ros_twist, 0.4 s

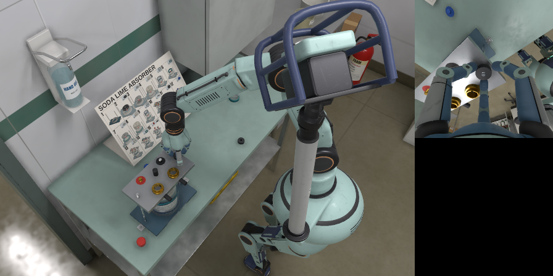R 355 276 223, 0 0 -100, -93 -36 0, 34, tips 0 -23 147, 22 13 147, -23 13 147. Base. Camera -167 767 1283, 37 -47 -80, -78 -62 0

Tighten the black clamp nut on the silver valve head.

twist: {linear: {x: 0.000, y: 0.000, z: 0.000}, angular: {x: 0.00, y: 0.00, z: 0.12}}
gripper: {position: 0.012}
thumb: {thumb_x: 0.000, thumb_y: -0.001, thumb_z: -0.002}
index: {index_x: -0.016, index_y: -0.008, index_z: 0.001}
middle: {middle_x: 0.016, middle_y: -0.010, middle_z: 0.001}
cmd_vel: {linear: {x: 0.000, y: 0.000}, angular: {z: 0.000}}
